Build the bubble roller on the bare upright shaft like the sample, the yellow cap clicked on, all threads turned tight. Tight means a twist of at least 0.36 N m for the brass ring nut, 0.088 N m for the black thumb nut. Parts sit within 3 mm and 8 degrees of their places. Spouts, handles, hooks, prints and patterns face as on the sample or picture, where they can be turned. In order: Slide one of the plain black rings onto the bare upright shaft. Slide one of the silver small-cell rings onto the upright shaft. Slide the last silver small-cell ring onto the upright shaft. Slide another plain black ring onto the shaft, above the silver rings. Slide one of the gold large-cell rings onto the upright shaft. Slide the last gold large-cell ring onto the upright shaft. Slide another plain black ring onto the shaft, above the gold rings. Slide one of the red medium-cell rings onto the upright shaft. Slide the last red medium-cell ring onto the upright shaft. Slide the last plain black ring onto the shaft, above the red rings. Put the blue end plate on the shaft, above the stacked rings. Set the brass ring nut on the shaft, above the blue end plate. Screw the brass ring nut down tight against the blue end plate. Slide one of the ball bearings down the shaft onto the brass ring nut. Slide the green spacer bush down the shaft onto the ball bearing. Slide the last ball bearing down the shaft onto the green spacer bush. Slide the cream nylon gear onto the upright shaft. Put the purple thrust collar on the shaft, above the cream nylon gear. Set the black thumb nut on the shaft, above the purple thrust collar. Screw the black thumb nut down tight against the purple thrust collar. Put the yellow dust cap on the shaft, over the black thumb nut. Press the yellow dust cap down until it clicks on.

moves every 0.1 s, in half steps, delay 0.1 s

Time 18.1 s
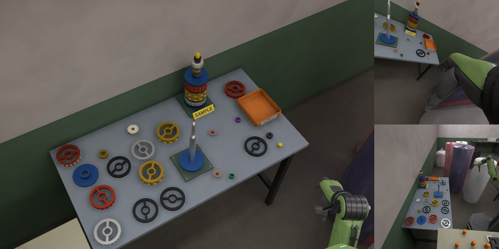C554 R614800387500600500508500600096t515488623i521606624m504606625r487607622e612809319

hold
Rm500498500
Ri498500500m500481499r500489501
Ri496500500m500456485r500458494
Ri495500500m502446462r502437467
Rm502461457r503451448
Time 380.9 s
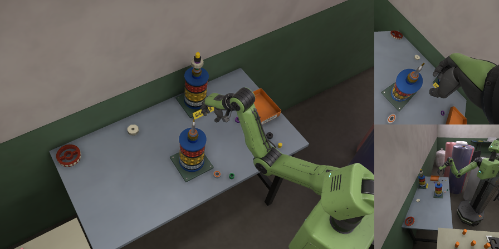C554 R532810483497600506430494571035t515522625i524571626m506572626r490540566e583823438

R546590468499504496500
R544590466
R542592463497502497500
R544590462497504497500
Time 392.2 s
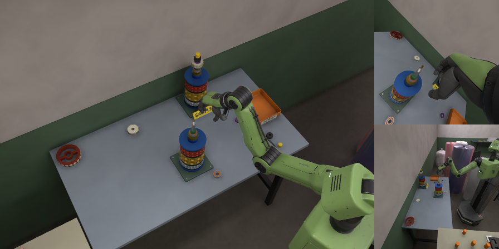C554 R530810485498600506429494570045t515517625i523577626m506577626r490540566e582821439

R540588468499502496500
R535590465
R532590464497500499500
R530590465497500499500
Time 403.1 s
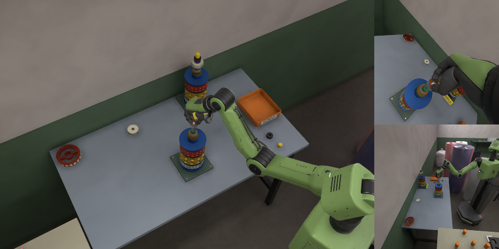C554 R513813482500600500422500562013t515533624i523560625m506561625r490540565e574814435

Rt500501500i500499500m500499500
Rt501505499i499497499m500497499r500500498
Rt500500501i500501500m501500500r500500501
R500504500m500501501r500500501
R500510500i501502501r500500501
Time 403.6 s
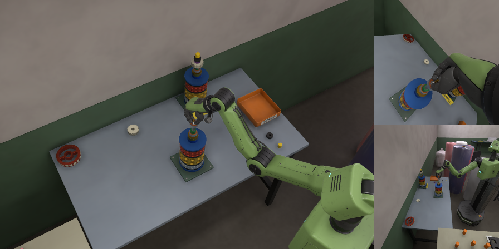C554 R513813482500600500422500562009t515535624i523559625m507559625r490540566e574814435

R500512500t500499500
R500516500
R500520500
R499526503
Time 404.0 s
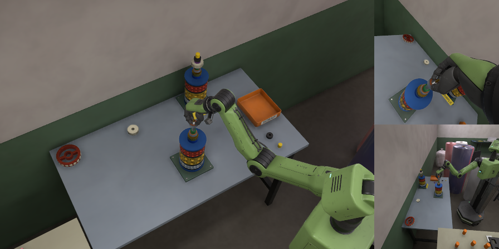C554 R513814482499600501422499562011t515534624i524560625m506560625r490540566e574815435

R499536503
R499546503496500495500i500501500
R499548504
R499544504496500495500
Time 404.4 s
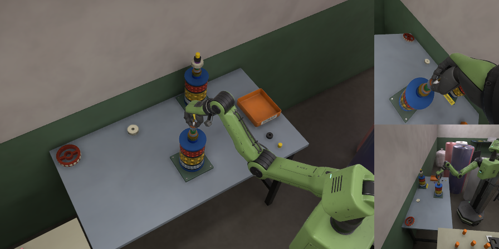C554 R513818482500600500422500562010t515534624i524559625m506559625r490540566e575817434

R499542503i500502501
R499542503
Ri500503501m501502501
R499524503
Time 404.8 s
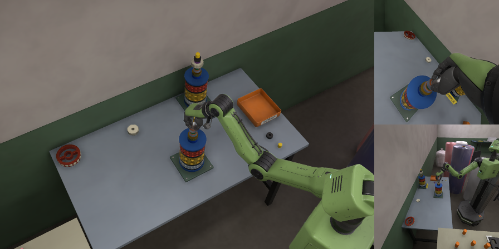C554 R513822482501600499422501562010t515533624i524559625m506559625r490540566e576819433

Rt499500500m501503501
hold
R499518503
R499510503i500503501m500502502
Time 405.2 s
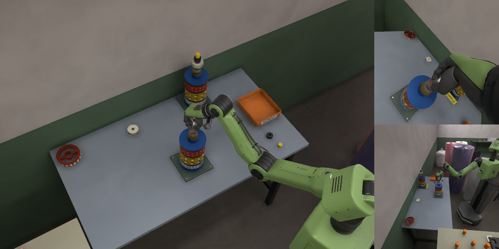C554 R513823482501600499422501562011t515533624i523559625m507560625r490540566e576820433

R499496503t499495500i500508501m500507502
R501480502t499493500i500511501m499510502
R503464501i500506500m499508500
R501450497t500498500i500500499m500501499
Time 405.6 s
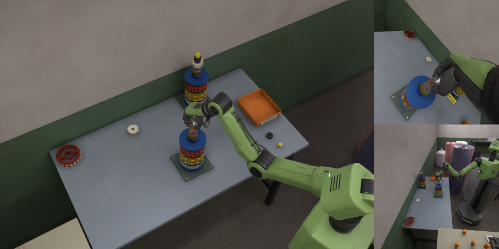C554 R513820482502600498422502562025t514528624i523568626m506568627r490540566e575818434

R501440497t501500500m500498499
R501430497i500498500
R506426498500502500500t501496500i500503500m500503500
R527442497503510509500t500487500i500512500m500512500
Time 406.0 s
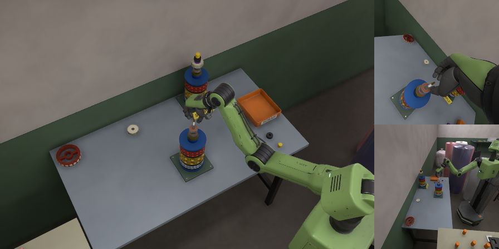C554 R513806482502600499422502562025t515527624i523567625m506567626r490540566e572810437

R551466500509520520500t500480500i500520500m500520500
R574486500510524524500t500483500i500517500
R590496499512526523500
R598502497513528521500
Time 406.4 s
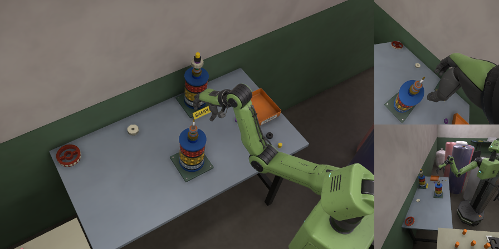C554 R525799482487599506433487573064t515508625i523587626m506586626r490540566e577814438

R595502495513528519500
R581502496511524515500
R560504497508518512500
R532502500504510507500
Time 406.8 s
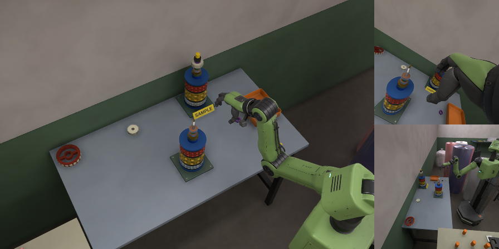C554 R544799481475595519451471582067t515505625i523588625m506587626r490540566e591827440

R509500501
hold
hold
hold
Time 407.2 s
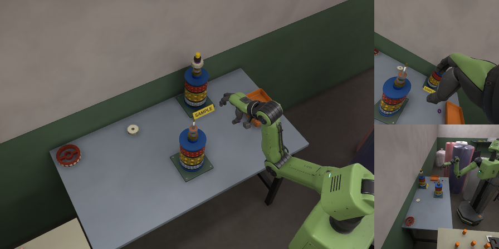C554 R546799481474594521454469583067t515505625i523588625m506587626r490540566e594829441

hold
B500500503
B500500513
B500500527
R497500499 B500500542
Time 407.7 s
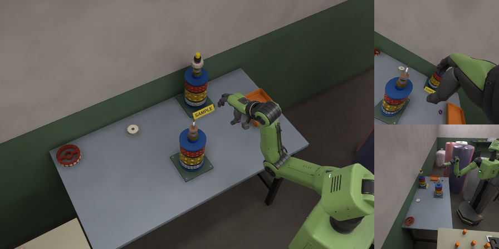C554 R543799480474594520451469582067t515505625i523588625m506587626r490540566e593829441

R497500497 B500500554
B500500563
B500500568
B500500572
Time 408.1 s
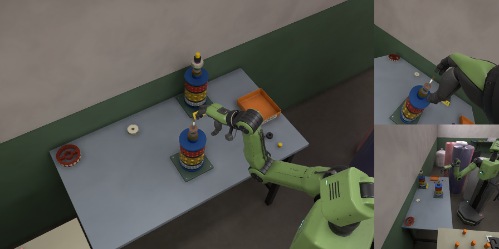C554 R520799465471594515438469572067t515505625i523588625m506587626r490540566e578829436

R499500498 B500500573
B500500570
B500500564
R500500500 B500500556
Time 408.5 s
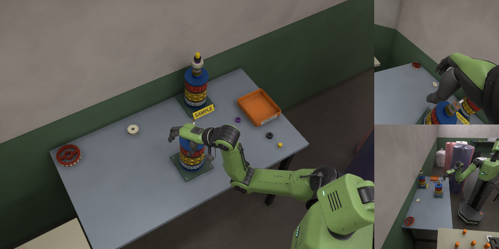C554 R496799441468594508424469557067t515505625i523588625m506587626r490540566e559829425

B500500545
R501500502 B500500533
B500500519
R503500501 B502500507
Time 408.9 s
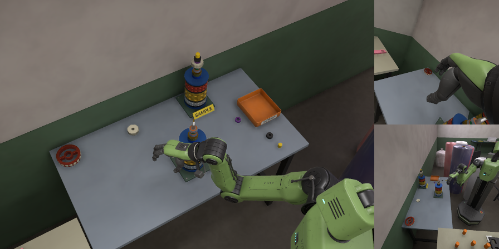C554 R485799425467594505417469547067t515505625i523588625m506587626r490540566e548829416

B510500500
B522500498
B534500499
B545500500
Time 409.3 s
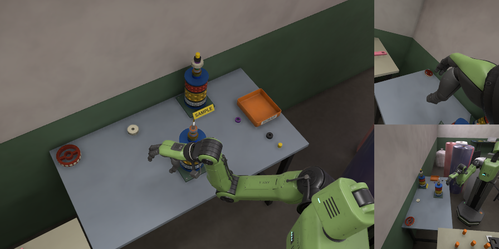C554 R480799426467594505417469547067t515505625i523588625m506587626r490540566e543829416

B553500500
B559500500
B562500500
B563500500
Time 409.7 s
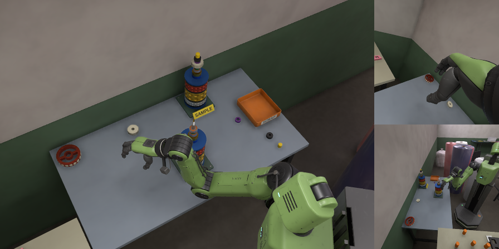C554 R455799431467594504417469547067t515505625i523588625m506587626r490540566e521829420

B561500500
B555500500
B547500500
B537500500
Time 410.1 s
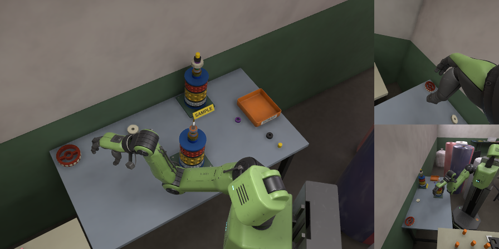C554 R430800435468595504417469547067t515505625i523588625m506587626r490540566e495829425

B526500500
B513500500
B503500506
B499500520
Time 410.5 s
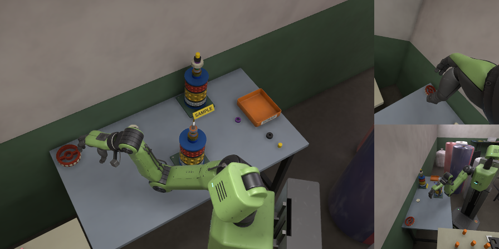C554 R420800437468595504417470547067t515505625i523588625m506587626r490540566e483829427

B499500535
B500500540
B500500531
hold
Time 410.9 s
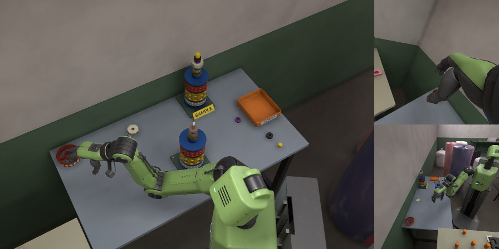C554 R413799423467594501413469538067t515505625i523588625m506587626r490540566e477829421

hold
hold
hold
hold
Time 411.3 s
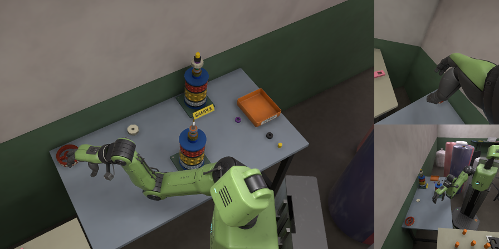C554 R413799422467594501413469538067t515505625i523588625m506587626r490540566e476829419

hold
hold
R503516522499508496500
R505536545499516490500
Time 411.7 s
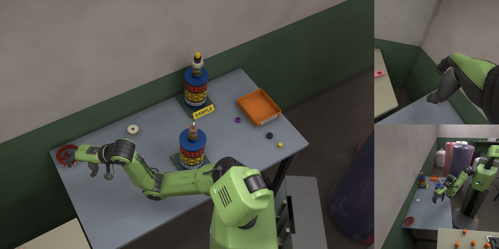C554 R413800423467594501413469538067t515505625i523588625m506587626r490540566e476829419

R507552565497524486500
R511560577497528484500
R513564582497530484500
R513566584496532482500
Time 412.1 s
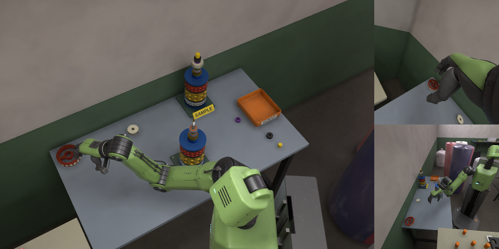C554 R415812438478598504419480554067t515505625i523588625m506587626r490540566e482832429

R515566583496530482500
R515564583499530484500
R516566585499530484500
R518566585497530484500
